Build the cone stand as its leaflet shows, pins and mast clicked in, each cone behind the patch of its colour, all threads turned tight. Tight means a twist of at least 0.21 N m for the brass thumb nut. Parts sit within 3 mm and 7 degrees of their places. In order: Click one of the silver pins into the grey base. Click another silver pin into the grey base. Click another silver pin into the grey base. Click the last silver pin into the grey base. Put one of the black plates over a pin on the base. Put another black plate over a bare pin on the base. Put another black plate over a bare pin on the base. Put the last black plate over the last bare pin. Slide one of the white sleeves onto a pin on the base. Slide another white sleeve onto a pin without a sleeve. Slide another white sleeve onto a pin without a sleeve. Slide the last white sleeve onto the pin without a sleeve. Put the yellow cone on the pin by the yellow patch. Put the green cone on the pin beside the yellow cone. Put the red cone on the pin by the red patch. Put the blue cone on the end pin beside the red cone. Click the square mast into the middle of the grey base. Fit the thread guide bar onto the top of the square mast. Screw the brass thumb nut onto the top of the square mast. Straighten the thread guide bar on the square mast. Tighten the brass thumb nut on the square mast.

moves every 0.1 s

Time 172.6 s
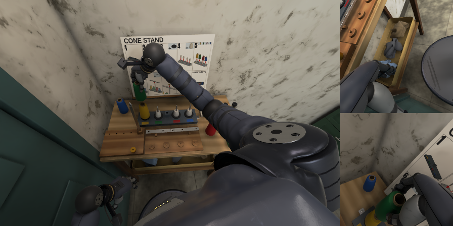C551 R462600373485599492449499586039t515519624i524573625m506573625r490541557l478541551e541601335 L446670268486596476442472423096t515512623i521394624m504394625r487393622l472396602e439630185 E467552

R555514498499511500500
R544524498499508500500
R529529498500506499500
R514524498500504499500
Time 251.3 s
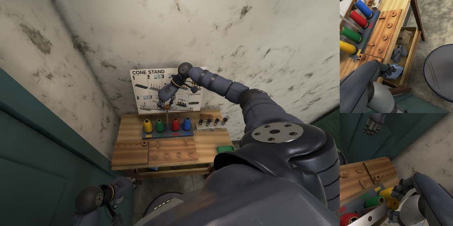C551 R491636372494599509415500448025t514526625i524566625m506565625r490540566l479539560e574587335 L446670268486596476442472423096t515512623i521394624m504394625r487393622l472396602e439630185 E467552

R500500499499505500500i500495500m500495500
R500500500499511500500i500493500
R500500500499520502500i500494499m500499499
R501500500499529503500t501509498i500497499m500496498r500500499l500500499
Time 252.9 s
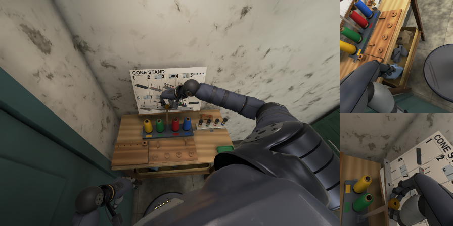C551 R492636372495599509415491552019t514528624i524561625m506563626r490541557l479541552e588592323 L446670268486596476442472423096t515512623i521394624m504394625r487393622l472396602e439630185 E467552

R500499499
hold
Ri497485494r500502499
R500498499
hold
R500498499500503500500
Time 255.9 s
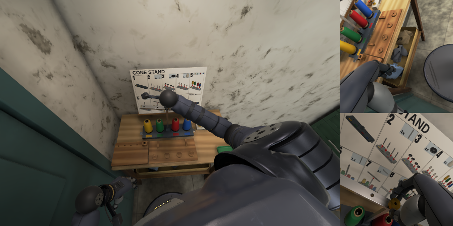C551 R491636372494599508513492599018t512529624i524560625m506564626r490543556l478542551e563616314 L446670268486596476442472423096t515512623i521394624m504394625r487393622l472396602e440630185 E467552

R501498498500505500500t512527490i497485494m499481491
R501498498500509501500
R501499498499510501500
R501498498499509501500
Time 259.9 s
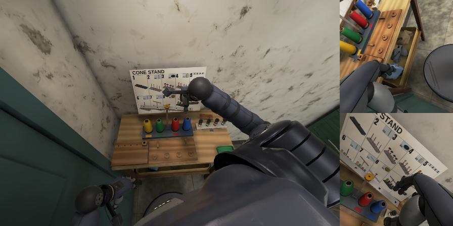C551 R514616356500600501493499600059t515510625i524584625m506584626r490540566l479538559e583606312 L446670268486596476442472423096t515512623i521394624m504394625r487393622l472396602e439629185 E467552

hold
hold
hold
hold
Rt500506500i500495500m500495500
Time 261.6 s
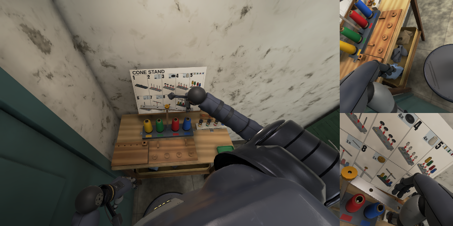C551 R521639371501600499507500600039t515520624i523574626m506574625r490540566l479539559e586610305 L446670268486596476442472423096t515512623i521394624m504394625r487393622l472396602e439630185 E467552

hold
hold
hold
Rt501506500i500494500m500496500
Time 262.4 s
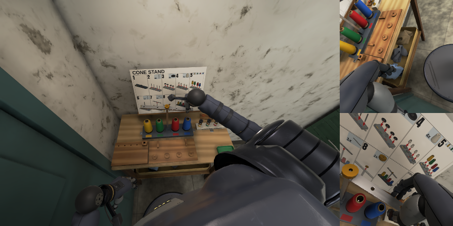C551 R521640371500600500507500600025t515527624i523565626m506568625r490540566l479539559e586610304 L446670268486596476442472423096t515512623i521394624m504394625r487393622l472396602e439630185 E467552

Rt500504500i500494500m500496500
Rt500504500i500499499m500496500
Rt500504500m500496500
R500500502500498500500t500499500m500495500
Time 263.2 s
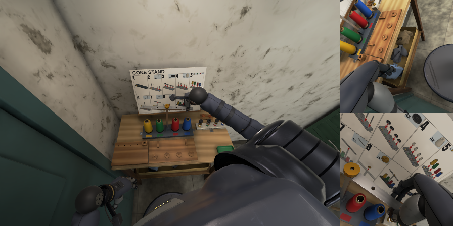C551 R520640373501600499497501600017t515529624i524561625m507561624r490540564l479539557e587608305 L446670268486596476442472423096t515512623i521394624m504394625r487393622l472396602e439630186 E467552

R500500509500495500500m499491496r500500497l501501497
R500500507501496500500t503532487r500500497
Rr500500497l500500498
Rm500493497r500500497l500500498
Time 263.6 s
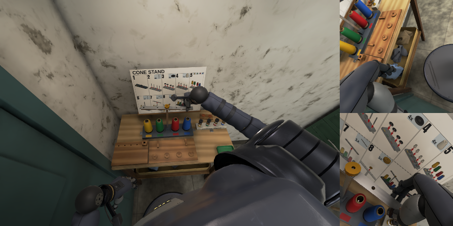C551 R520640374501600499493501600016t516529625i524561625m506560624r490540560l479540554e588607306 L446670268486596476442472423096t515512623i521394624m504394625r487393622l472396602e439630186 E467552

hold
R500500505500501500500r500501497l500501498
R500500506500503500500
R500500508501505500500
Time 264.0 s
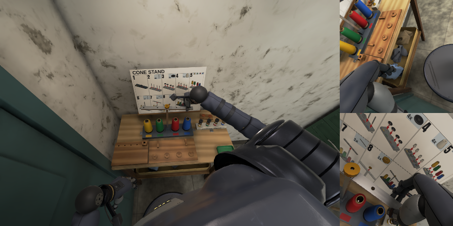C551 R520640374501600499496501600016t516529625i524560625m506560624r490541557l478541552e588608306 L446670268486596476442472423096t515512623i521394624m504394625r487393622l472396602e439630186 E467552

R500500508501503500500r500501499l500501499
R500500508501500500500
hold
Rr499502499
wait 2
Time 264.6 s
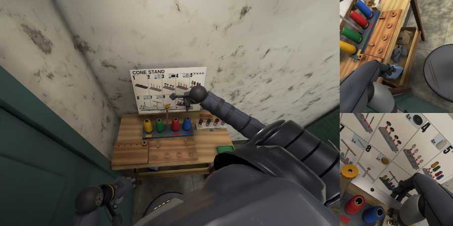C551 R520640375501600499496501600016t515529625i524560625m506560624r490543556l478542551e587608307 L446670268486596476442472423096t515512623i521394624m504394625r487393622l472396602e439630186 E467552

R500500507
R500500508500499500500
R500500508
R500500507501499500500
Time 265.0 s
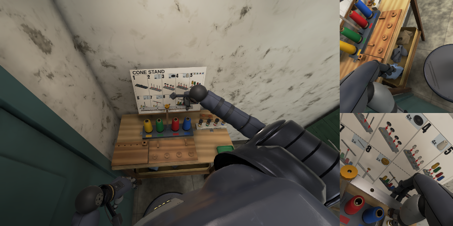C551 R520640376501600499495501600016t514529625i524560625m506561624r490543556l478542551e587608307 L446670268486596476442472423096t515512623i521394624m504394625r487393622l472396602e439630186 E467552

R500500506
hold
R500500505
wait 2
R500500503501499501500
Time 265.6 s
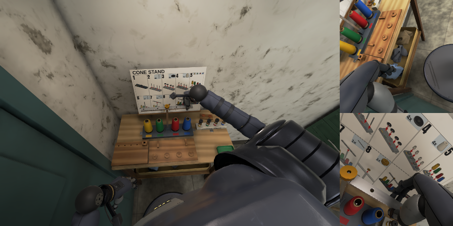C551 R520640377501600499494501600016t514529625i524560625m506561624r490543556l478542551e587608307 L446670268486596476442472423096t515512623i521394624m504394625r487393622l472396602e439630186 E467552

R501500500501498501500
R501500499500499500500t505533486
R500500498
R500500499
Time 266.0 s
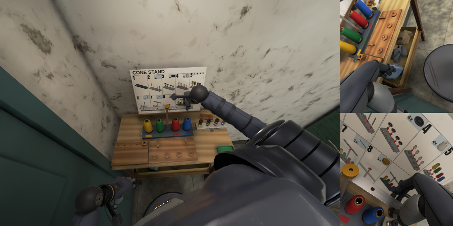C551 R521640375501600499493501600016t515530624i524561625m506561624r490543556l478542551e588607306 L446670268486596476442472423096t515512623i521394624m504394625r487393622l472396602e439630185 E467552

Ri497486494
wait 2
Rt502517495i499492498m500495498
R500501501t501500500i501500500m500499500
Rt500499500i500501500m500501500
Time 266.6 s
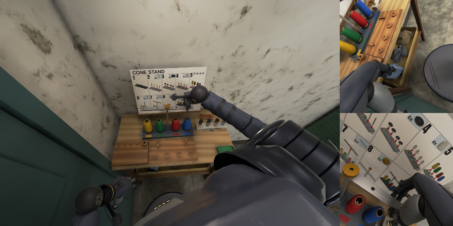C551 R521640375501600499493501600018t515529625i524562625m506562625r490543556l478542551e588607306 L446670268486596476442472423096t515512623i521394624m504394625r487393622l472396602e439630185 E467552

R500498501t500498500i500503500m500503500
R500486501t500498499i500504500m500504500e503493506
R499474501500499500500t500493499i500508500m500508500r500499502l500499501
R493474500500493500500t500492499i500508500m500508500r501497503l500499504
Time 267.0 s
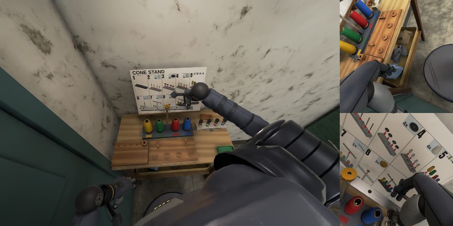C551 R520635375501600499492501600027t515525624i524567625m506567625r490543556l478541551e589605308 L446670268486596476442472423096t515512623i521394624m504394625r487393622l472396602e439630185 E467552

R486481498500487500500t500494500r500499505l500499503
R483489498500484500500t500498501m500503501r500499503l501499505
R482496498500483500500r500500502l501500503
R482499499500483500500t500501500r500500502l500500503
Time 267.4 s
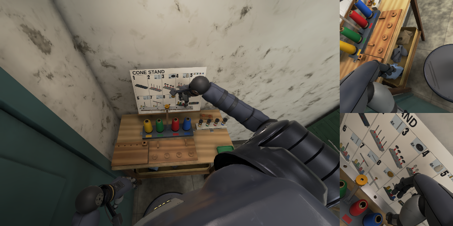C551 R514629374501600500471501596039t515519624i524573625m506573625r490541561l478540557e588602312 L446670268486596476442472423096t515512623i521394624m504394625r487393622l472396602e439630185 E467552

R482500499500483501500t500501500r500500502l500500502
R482499499500483501500r500500502
R482499498500482500500r500500502
R482499498500482500500r500500502l501500501
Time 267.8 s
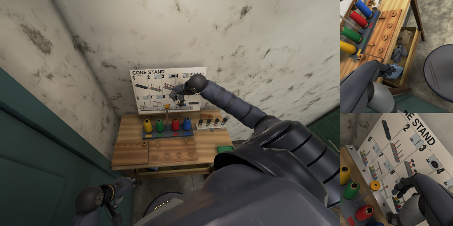C551 R506629374501600500447501585038t515520624i524573625m506573625r490541563l478540558e587601315 L446670268486596476442472423096t515512623i521394624m504394625r487393622l472396602e439630185 E467552

R482500498500483501500r500500502
R482499499500483501500l501499501
R482499499499483500500r500499501
R481499498499483500500
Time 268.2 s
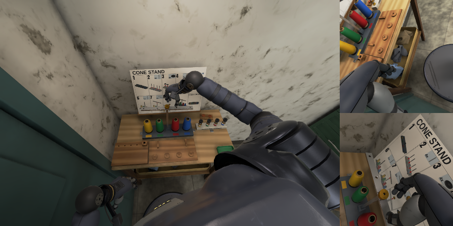C551 R499629373501600500429501571038t515520624i524573625m506573625r490541565l479539560e584600319 L446670268486596476442472423096t515512623i521394624m504394625r487393622l472396602e439630185 E467552

R482500498500483501500
R486507499500487501500
R490514499500491500500
R495518499500495500500
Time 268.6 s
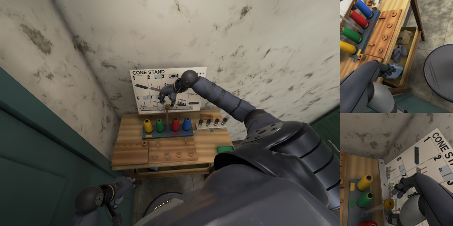C551 R492632373501600499415501553038t515520624i524573625m506573625r490540566l479539560e580601322 L446670268486596476442472423096t515512623i521394624m504394625r487393622l472396602e439630185 E467552

R499518500
R501511500
hold
hold
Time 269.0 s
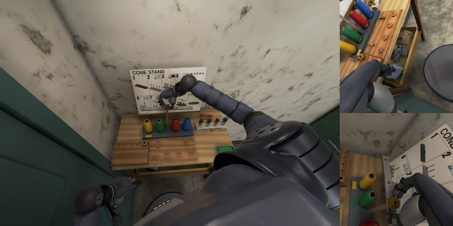C551 R492637373501600499414501551038t515520624i524573625m506573625r490540566l479539560e579602321 L446670268486596476442472423096t515512623i521394624m504394625r487393622l472396602e439630185 E467552

hold
R499499500500501500500t500504500i500497501m500495500
R498499501t500505500
R498499501500502500500t500505500i500495500m500495500
R500499500500502500500t500504500i500493500m500495500
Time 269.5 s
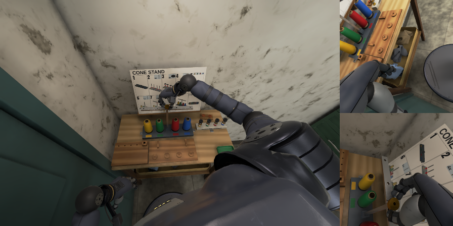C551 R491636373501600499415501553030t515525624i524570626m506568625r490540566l479539560e579602321 L446670268486596476442472423096t515512623i521394624m504394625r487393622l472396602e439630185 E467552

R500499500500503500500t500499500i500493500m500495500
R500500500500503500500t500499500i500494500m500494500
R500500500500504500500i500493500m500494500
R500500500500506500500i500498500m500497500
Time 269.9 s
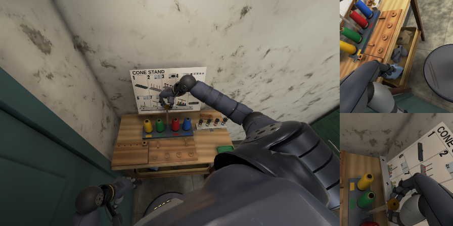C551 R491636373500600499417501556024t515524625i524563626m506563626r490540566l479539560e579603320 L446670268486596476442472423096t515512623i521394624m504394625r487393622l472396602e439630185 E467552

R500500500500512500500t501512497i499494497m500495497r500501499l500500499
R501500499500518500500t502524493i498490496m499491495r500500497l500500497
R501500499500522500500t504531489i497486494m499487493l501500497
R500499500501521499500m499486493r500500497
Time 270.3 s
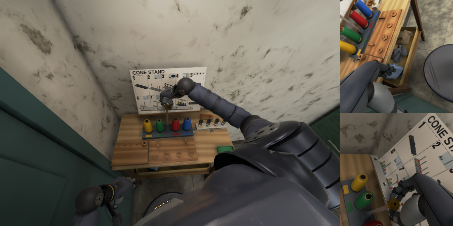C551 R491636373500600499434501575020t513527624i524561625m506562625r490540563l479539557e577606318 L446670268486596476442472423096t515512623i521394624m504394625r487393622l472396602e439630185 E467552

R500499500501513499500i497485495m499484493r500500497l501501497
R500499500500505500500t507528490
Rr500500497l500500498
Rt509528490r500501497l500500498
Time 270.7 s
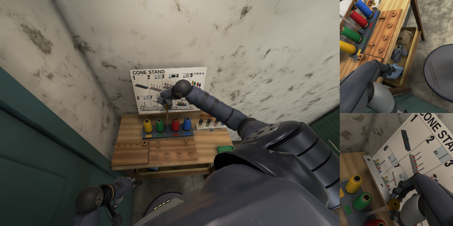C551 R491636373500600499443501582019t511527624i524560625m505562625r490540560l479540555e575608317 L446670268486596476442472423096t515512623i521394624m504394625r487393622l472396602e439630185 E467552

R501500500500501500500
R500500500500505500500
R500500500500509499500t509529490i497486494m501486493r499501498l500501498
R501500500500511499500
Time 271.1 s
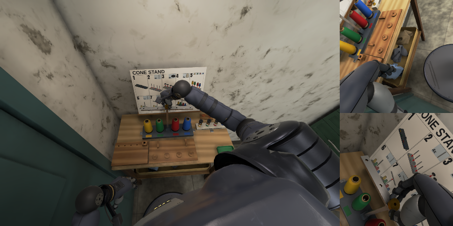C551 R491636373500600499448501586018t512527624i524560625m505562625r490541558l479540553e573609317 L446670268486596476442472423096t515512623i521394624m504394625r487393622l472396602e439630185 E467552

R501499500500511500500
R501499500500508500500t510529490r500502499l500501499
hold
hold
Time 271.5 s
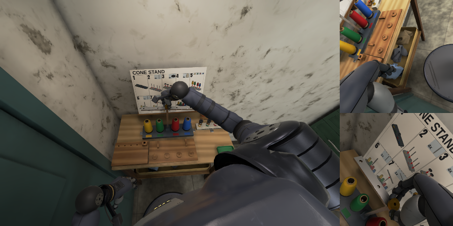C551 R492636373501600499458501591019t511527624i524559625m507562625r490543556l478541551e571611316 L446670268486596476442472423096t515512623i521394624m504394625r487393622l472396602e439630185 E467552

R500500500500505500500t512529490m498484493
R500500500500510500500
R500499500500512500500
R501499500500512500500t513529489
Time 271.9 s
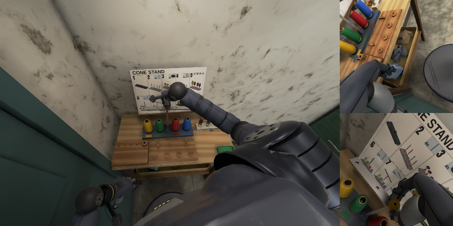C551 R491636373500600499466501594018t511527624i524559625m507562625r490543556l478541551e568613316 L446670268486596476442472423096t515512623i521394624m504394625r487393622l472396602e439630185 E467552

R501500500500508500500
hold
hold
R501500500500506499500t514529489m498483492
